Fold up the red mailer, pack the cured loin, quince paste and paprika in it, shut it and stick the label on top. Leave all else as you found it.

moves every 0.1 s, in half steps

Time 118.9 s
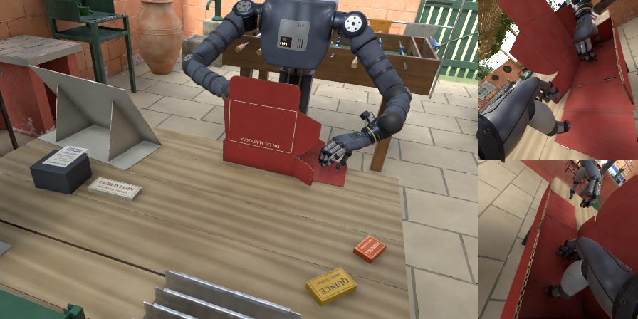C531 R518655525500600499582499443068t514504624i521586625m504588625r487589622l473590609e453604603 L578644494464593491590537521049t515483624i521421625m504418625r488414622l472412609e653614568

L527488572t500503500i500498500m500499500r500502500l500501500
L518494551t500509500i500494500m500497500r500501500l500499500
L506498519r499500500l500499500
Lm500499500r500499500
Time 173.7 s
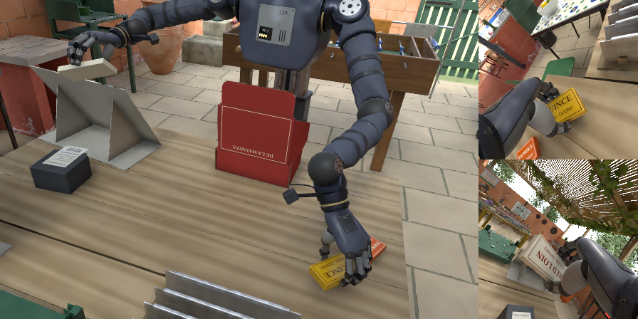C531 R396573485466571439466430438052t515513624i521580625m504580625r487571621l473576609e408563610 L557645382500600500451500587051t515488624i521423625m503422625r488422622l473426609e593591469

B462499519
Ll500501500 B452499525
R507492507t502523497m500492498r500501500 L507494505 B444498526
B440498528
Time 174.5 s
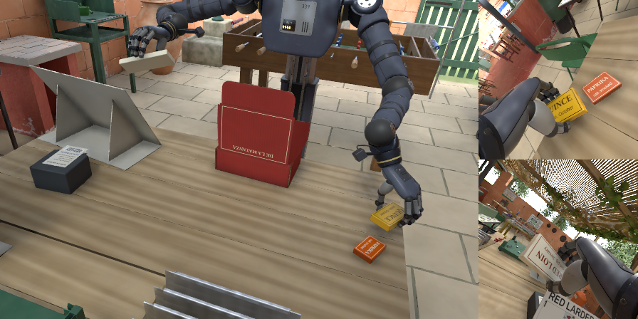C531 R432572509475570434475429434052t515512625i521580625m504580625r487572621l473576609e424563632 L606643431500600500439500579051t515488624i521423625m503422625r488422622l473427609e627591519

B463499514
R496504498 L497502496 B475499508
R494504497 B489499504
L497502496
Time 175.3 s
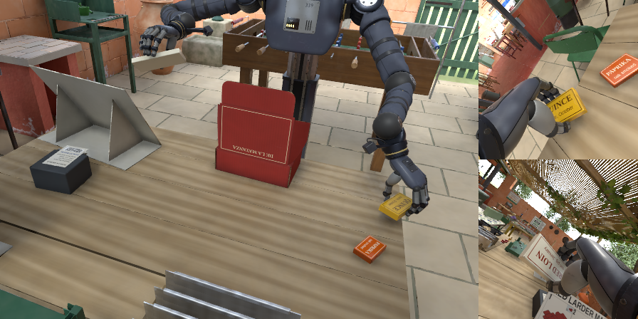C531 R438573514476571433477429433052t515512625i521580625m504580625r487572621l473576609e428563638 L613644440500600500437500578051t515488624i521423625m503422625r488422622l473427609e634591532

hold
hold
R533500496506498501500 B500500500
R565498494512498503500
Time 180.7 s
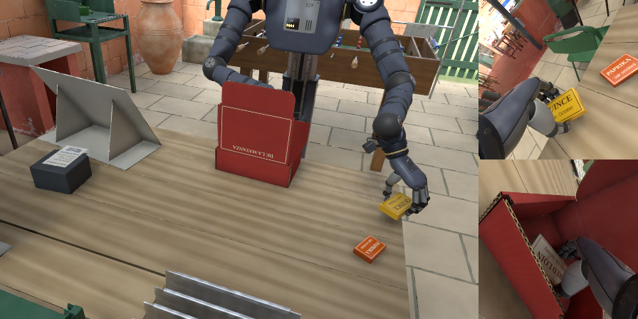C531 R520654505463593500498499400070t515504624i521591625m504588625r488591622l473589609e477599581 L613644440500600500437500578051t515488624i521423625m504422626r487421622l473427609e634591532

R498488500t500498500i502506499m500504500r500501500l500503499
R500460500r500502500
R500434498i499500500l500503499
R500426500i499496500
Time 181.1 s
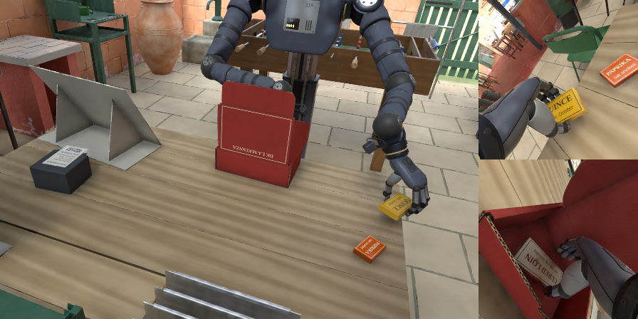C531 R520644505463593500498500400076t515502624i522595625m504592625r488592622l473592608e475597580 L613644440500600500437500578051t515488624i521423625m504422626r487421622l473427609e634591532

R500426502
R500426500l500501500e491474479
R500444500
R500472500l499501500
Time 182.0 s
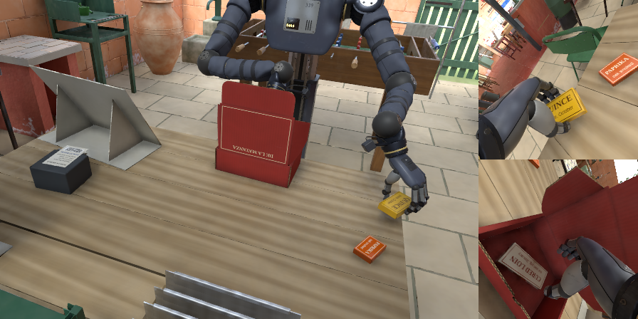C531 R520630505463593499499499400075t515502624i521592625m504592625r488592622l472593608e470592578 L613643440500600500438500578051t515488624i521423625m504422626r487421622l473427609e637591534

R470470531476482483500i500506501r500507500l500506497 L467454585500526500500
R468466532476480483500i500503500 L467454585500526500500
R464464530476480485500 L468458581502526500500
R462464532476480485500 L468460579502528500500
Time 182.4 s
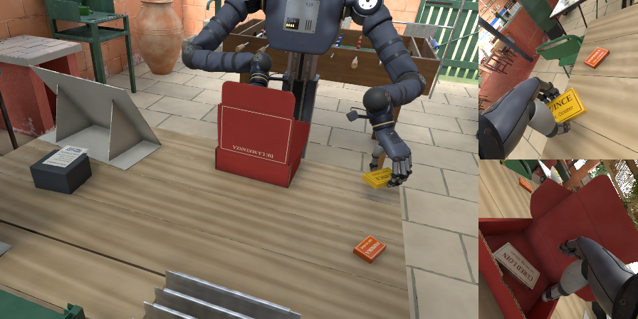C531 R513623511478594475514478404092t515493624i521600625m504601626r487601622l473598606e454591593 L605633460500600499456501590051t515488624i521423625m504422626r487421622l473427609e649593542

R457458535476480485500 L468458581502528500500e545488524
R450452542475480487500 L468456583502526500500e540486519
R446448548475480489500 L466456582502526500500e534488518
R444444549475478491500 L466456582502528500500
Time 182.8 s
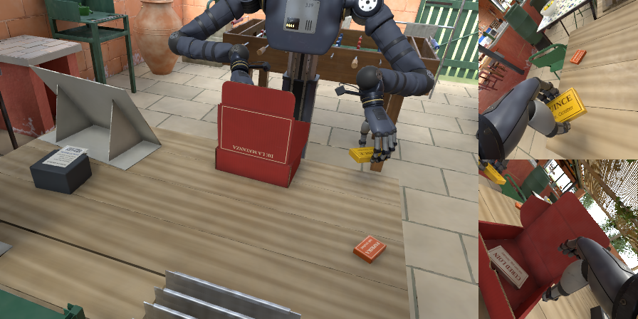C531 R503612519493589455525458413093t515493624i521600625m504601626r487601622l473598606e438582614 L598624478500600499476501597051t515488624i521423625m504422626r487421622l473427609e658591547

R442440549476478495500 L468456581502526500500
R440438549480478500500 L468460579502526500500
R440436549483478506500 L463466572502528500500
R439436551485478510500 L454474563502528500500t501480497m500507498r501503500
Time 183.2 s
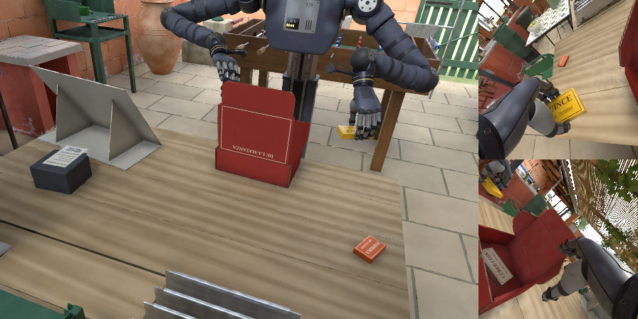C531 R490598530501581441539445426093t515493624i521600625m504601626r487601622l473598606e427562637 L590615495500600499496501600051t515488624i521423625m504422626r487421622l473427609e662589549

R442436549488480513500 L440488547502526500500
R442438549490482515500 L428502529502526500500
R442436547492484517500 L418514514500526500500
R442442543496484518500 L412522507500524500500t500478497e443522475
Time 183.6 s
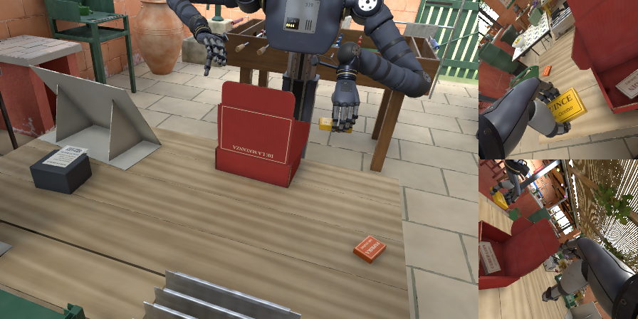C531 R479585540501576435554445436093t515493624i521600625m504601626r487601622l473598606e428537655 L578614502500600500514500599051t515489624i521423625m504422626r488422622l473427609e653594546

R445456517497482510500 L411524505500526500500
R451478488498478500500 L413524505500526502500
R470512450501478488500 L411524505500526502500
R489538422502480480500 L409524503500524500500
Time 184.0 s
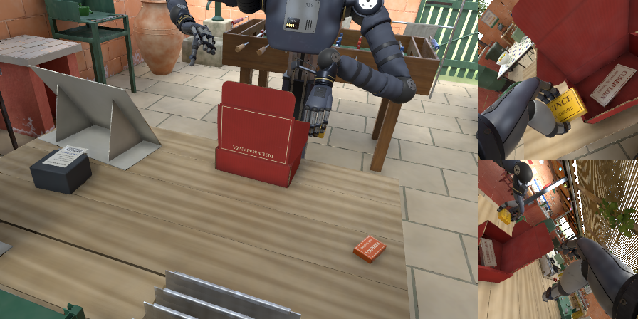C531 R468578539510575434565445448093t515493624i521600625m504601626r487601622l473598606e428536656 L555620504500600500535500594051t515489624i521423625m504422626r488422622l473427609e639598542

R501550409503484476500e481604407 L409526501500524500500
R505550410503490476500 L411524503500526502500
R505550414505494478500 L412524507500526502500
R507546414504496482500 L414522508500526502500
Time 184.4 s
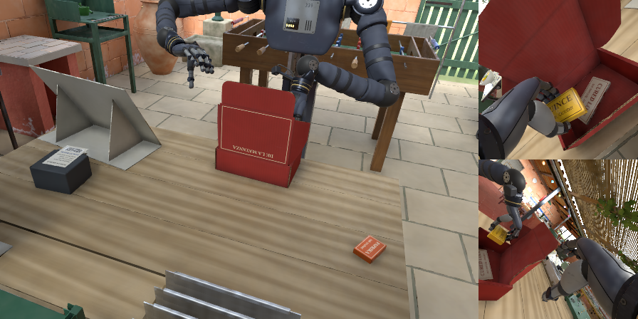C531 R469588522528573438560436452093t515493624i521600625m504601626r487601622l473598606e426558636 L538625504501600500551500586051t515489624i521423625m504422626r488422622l473427609e625600539

R507548412504502482500 L413524505500526500500
R504546418504506484500 L419522504500522500500e443494489
R504528450503504492500 L449512504500514502500
hold
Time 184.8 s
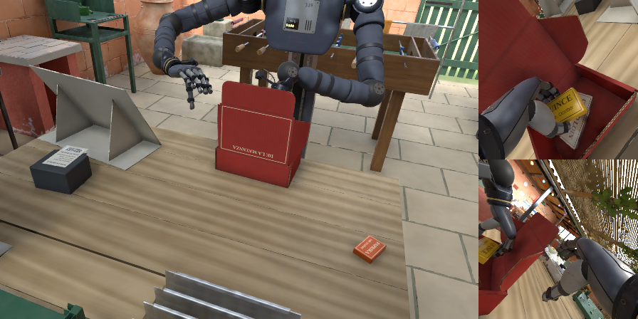C531 R470599503537571441551431449093t515493624i521600625m504601626r487601622l473598606e430569620 L519631506501600500566499575051t515489624i521423625m504422626r488422622l473427609e613600537

hold
R501496504
R498500500500500500500
hold
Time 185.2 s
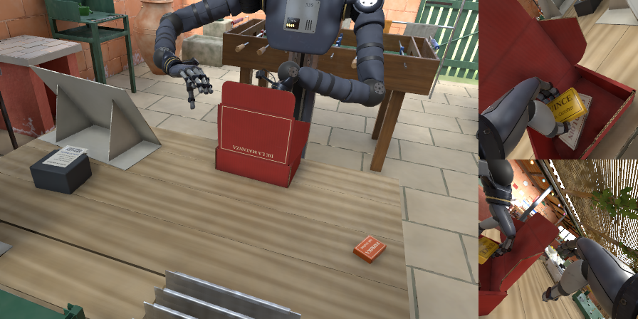C531 R470598503537571440551431449093t515493624i521600625m504601626r487601622l473598606e430569620 L519630506500600500566500575051t515489624i521423625m504422626r488422622l473427609e613600537

L499502496
hold
hold
hold
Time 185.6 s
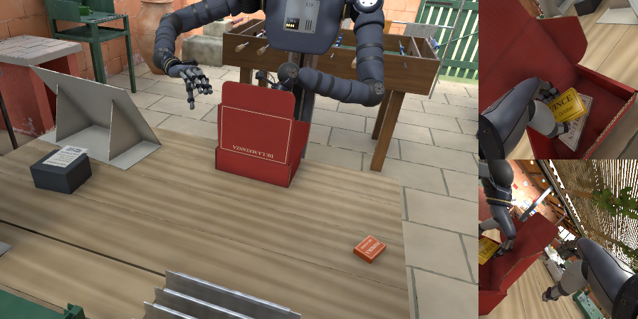C531 R470599503537571440551431449093t515493624i521600625m504601626r487601622l473598606e430569620 L519631505500600500566500575051t515489624i521423625m504422626r488422622l473427609e613600537

hold
L500532500
L502562502
L501574504
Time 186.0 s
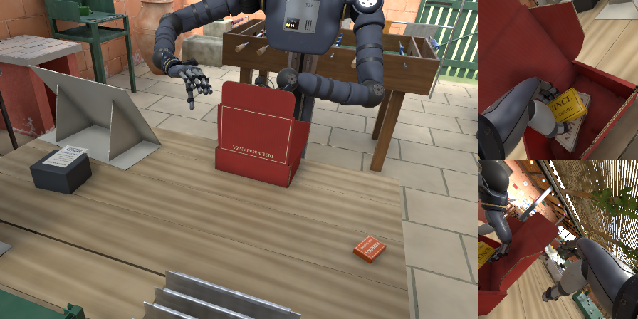C531 R470599503537571440551431449093t515493624i521600625m504601626r487601622l473598606e430569620 L519638506500600500566500575051t515489624i521423625m504422626r488422622l473427609e614602539

L502570502
L502554502
L500532500
L500516500
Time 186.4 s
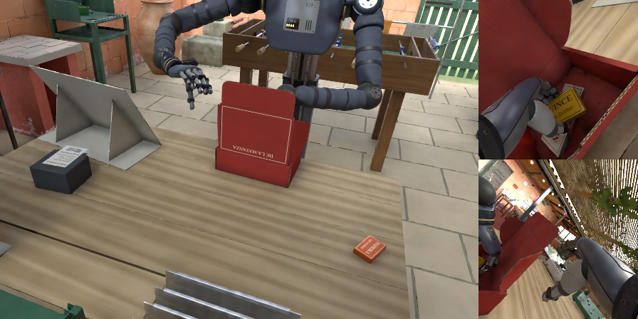C531 R470599503537571440551431449093t515493624i521600625m504601626r487601622l473598606e430569620 L519649506500600500566500575051t515489624i521423625m504422626r488422622l473427609e614605543

L502506500
L502502500
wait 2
Lt500489499i500506499m500504499r500501500
Lt501500500i500501500m500501500r500501500
Lt500502500i500498500m500498500r500498500l500498500
Lt500502500i500497500m500497500r500497500l500497500
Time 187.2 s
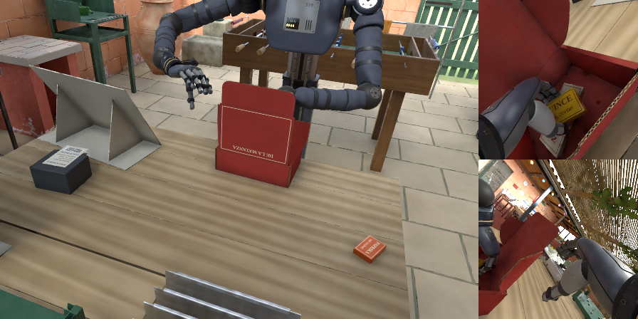C531 R470599503537571440551431449093t515493624i521600625m504601626r487601622l473598606e430569620 L519651506500600500566500575054t516491624i521422625m504422626r488421622l473427609e614605543

Lt500503500i500496500m500496500r500495500l500495500
Lt500506500i500491500m500492500r500491500l499487500
Lt500504500m500492500r500493500l500484499
Lt500501500i500495500m500492500l500490500
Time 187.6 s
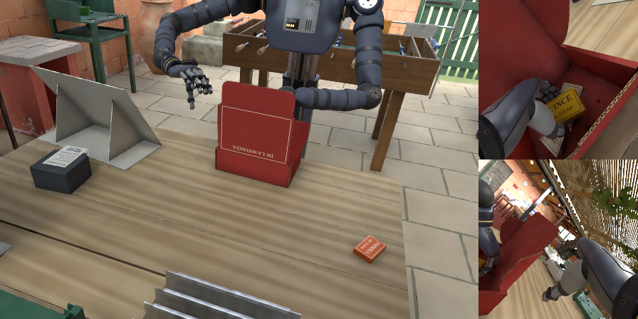C531 R470599503537571440551431449093t515493624i521600625m504601626r487601622l473598606e430569620 L519651506500600500566500575066t515495624i521414626m504414626r488413622l472413609e614605543

Lm500498500
hold
L500484500t500502500i500496500m500498500r500497500l500498499
L500456500i500497500
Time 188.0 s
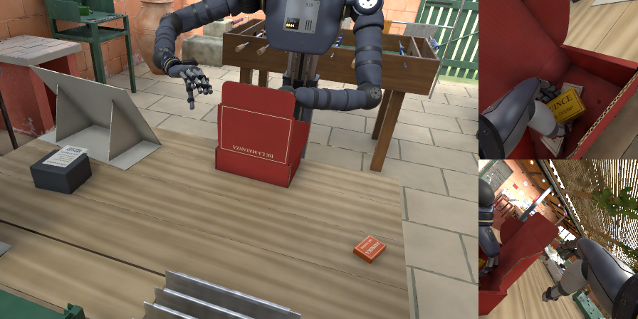C531 R470599503537571440551431449093t515493624i521600625m504601626r487601622l473598606e430569620 L519650506500600500566500575068t515495624i521412626m504412626r488411622l473410609e614605543

L500440500e501482478
L500440500l499497499
L500442500
L500444500
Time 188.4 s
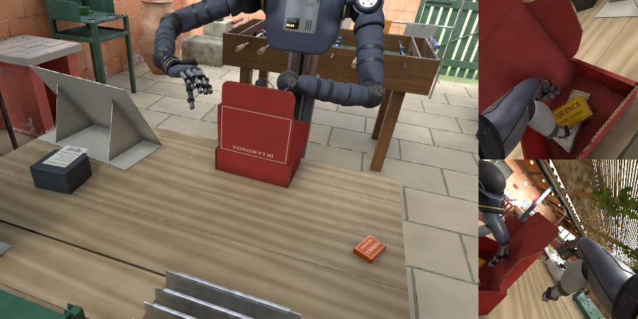C531 R470599503537571440551431449093t515493624i521600625m504601626r487601622l473598606e430569620 L519636506500600500566500575072t515497624i521410626m504409625r488409622l473409609e614601539

L500458500
L498480502
hold
L500500500
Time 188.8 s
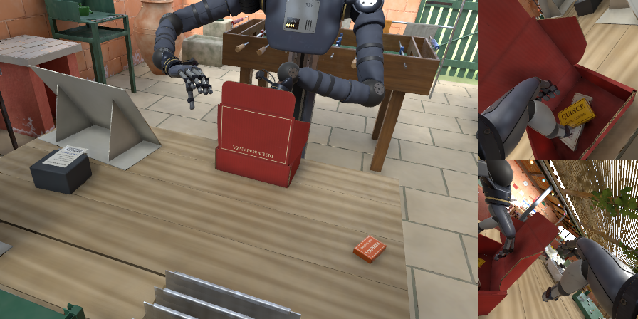C531 R470599503537571440551431449093t515493624i521600625m504601626r487601622l473598606e430569620 L519631506500600500566500575072t515497624i521410626m504409625r488409622l473409608e613600537

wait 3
L500498500
L502498502
hold
L500500500
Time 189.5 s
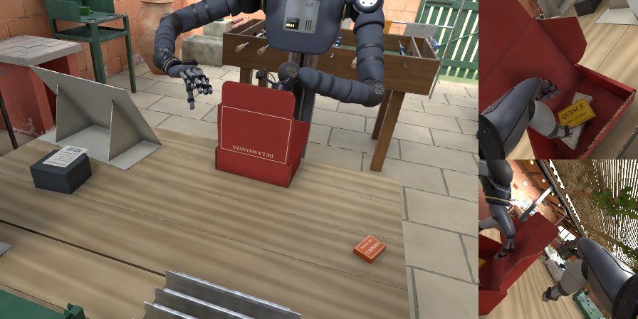C531 R470599503537571440551431449093t515493624i521600625m504601626r487601622l473598606e430569620 L519631506500600500566500575072t515497624i521410626m504409625r488409622l473409608e614600537

hold
L502494500
L512464497500496500500
L521432493500492500500
L525418491500492500500
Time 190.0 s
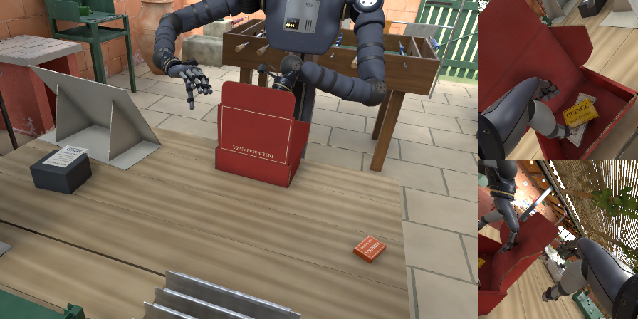C531 R470599503537571440551431449093t515493624i521600625m504601626r487601622l473598606e430569620 L521623505500600500563500577072t515497624i521410626m504409625r488409622l473409608e614598535

L527416491500492500500
L527416491500492500500e499470472
L527418493502492498500e498468469
L531426492502490498500e501470474
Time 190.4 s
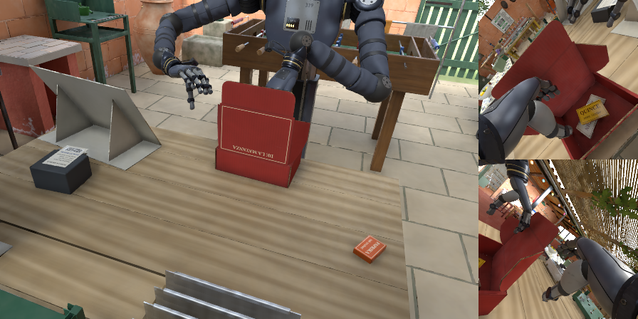C531 R470599503537571440551431449093t515493624i521600625m504601626r487601622l473598606e430569620 L528604503500600500559500581072t515497624i521410626m504409625r488409622l473409608e614592529

L540436489500490500500
L552456484500492500500
L563474482500492498500
L571488479500492498500
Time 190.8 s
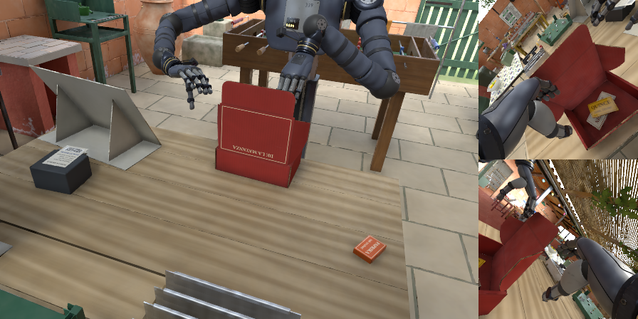C531 R470599503537571440551431449093t515493624i521600625m504601626r487601622l473598606e430569620 L539594500500600500553500585072t515497624i521410626m504409625r488409622l473409608e620588527

L576496475500492500500
L580500476500492500500
L580502476500492500500
L575510479500492500500
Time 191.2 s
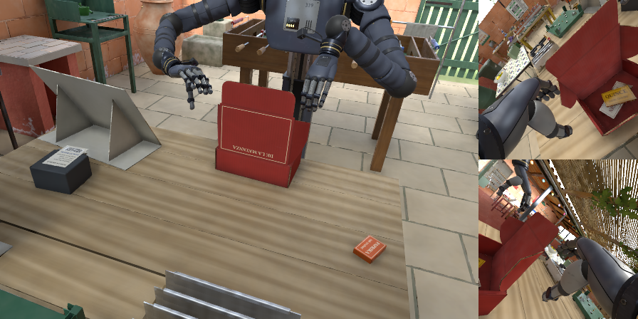C531 R470599503537571440551431449093t515493624i521600625m504601626r487601622l473598606e430569620 L554594495500600500548500588072t515497624i521410626m504409625r488409622l473409608e635588530

L567522480500492500500
L559546481500490498500
L548566484500490498500
L542584487500490500500
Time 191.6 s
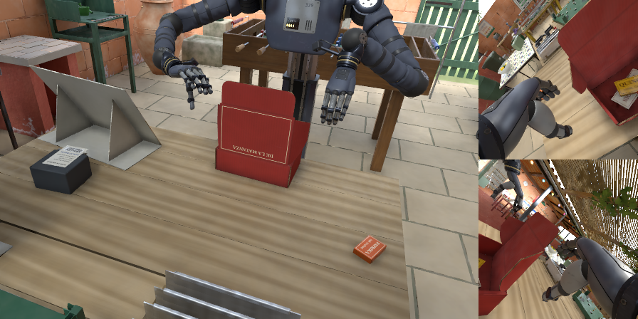C531 R470599503537571440551431449093t515493624i521600625m504601626r487601622l473598606e430569620 L569603490500600500541500591072t515497624i521410626m504409625r488409622l473409608e648589537

L537594491500490500500
L535596490500490500500
L533590490500490500500
L519556496
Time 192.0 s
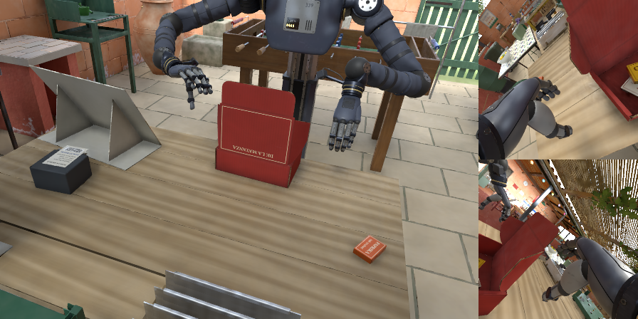C531 R470598503537571440551431449093t515493624i521600625m504601626r487601622l473598606e430569620 L577624488500600501534499594072t515497624i521410626m504409625r488409622l473409608e655594548

L506518499
hold
hold
hold
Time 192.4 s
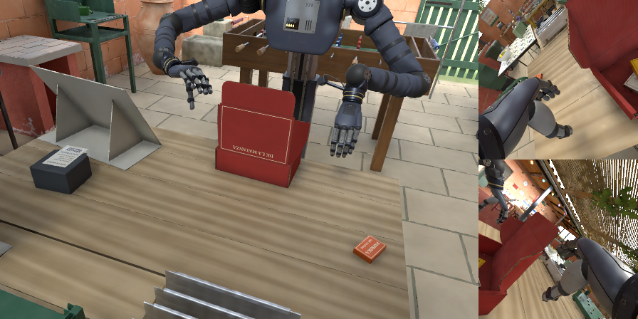C531 R470599503537571440551431449093t515493624i521600625m504601626r487601622l473598606e430569620 L578626488500600500533500594072t515497624i521410626m504409625r488409622l473409608e656594549

hold
B504500498
B516500494
B532500489
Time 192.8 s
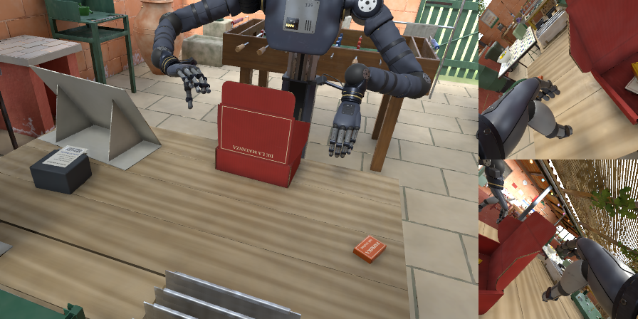C531 R469598502536571440551431449093t515493624i521600625m504601626r487601622l473598606e429569618 L576625486500600500534500594072t515497624i521410626m504409625r488409622l473409608e654594545

B544499484
B548499482
B545499484
B536500488
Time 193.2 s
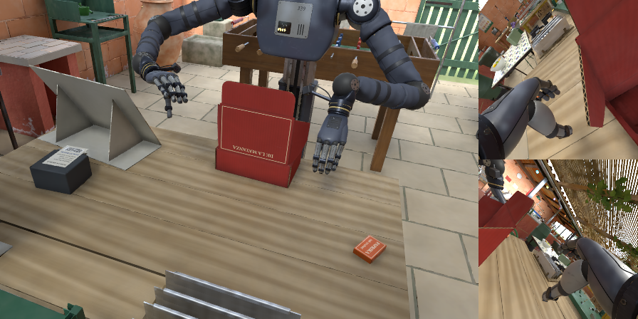C531 R453599485533572439548431446093t515493624i521600625m504601626r487601622l473598606e422569606 L560627463500600501539499592072t515497624i521410626m504409625r488409622l473409608e643594522

B520500493
hold
hold
hold
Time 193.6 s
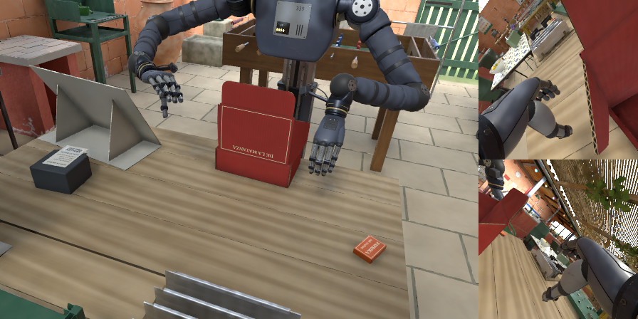C531 R452598484533571438548431446093t515493624i521600625m504601626r487601622l473598606e420569603 L558626462500600500540500592072t515497624i521410626m504409625r488409622l473409608e640594517

R500500500
L499504496500498500500
hold
L500498502
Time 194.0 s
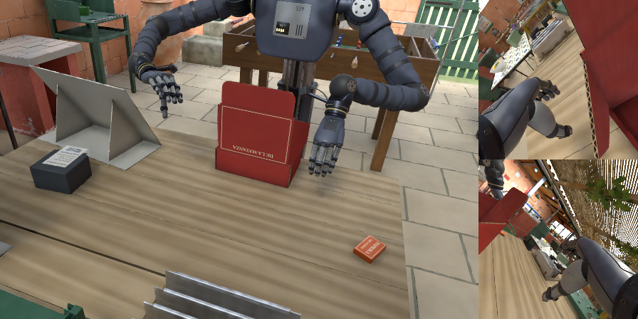C531 R452599484533571438548431445093t515493624i521600625m504601626r487601622l473598606e420569603 L558626461500600500539500592072t515497624i521410626m504409625r488409622l473409608e640594517

hold
hold
hold
L511506477500486500500t500504500i500496500m500497500r500496500l500496498
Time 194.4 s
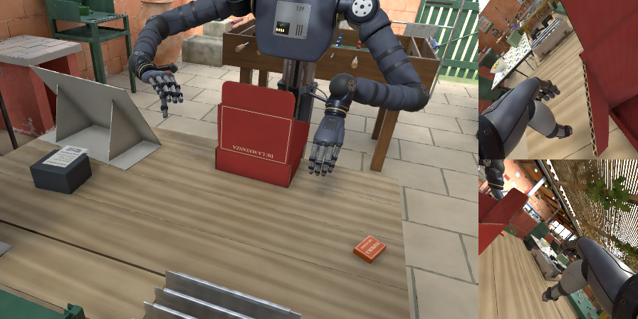C531 R452598484533571438548431446093t515493624i521600625m504601626r487601622l473598606e420569603 L558626462500600500539500592072t515497624i521410626m504409625r488409622l473409608e640594517

L524510455500472500500
L529510447500466500500
L529510447500466500500
L527512447500466500500
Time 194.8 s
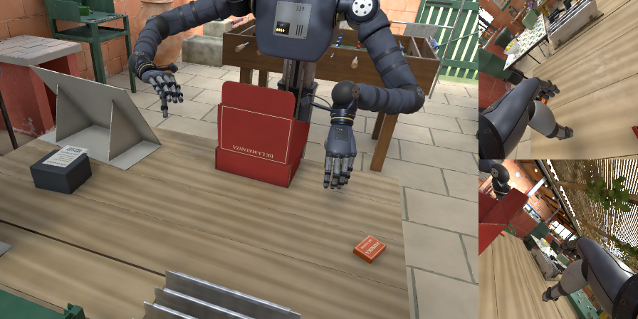C531 R452598484532571438548431446093t515493624i521600625m504601626r487601622l473598606e420569603 L564629449500600501513499599079t515500624i521406626m504407625r488405622l474408608e636596516

L527512447500466500500
L527510447498466500500
L526510449498466500500
L526512449500466500500
